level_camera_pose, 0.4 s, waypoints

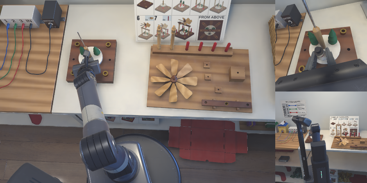R -301 1073 540, -16 66 74, 98 0 21, 27. Base. Camera 1156, -7 94 34, 100 7 0
R425768385484566574598500521027 B500500500

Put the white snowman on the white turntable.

R425769385483566574597500522018
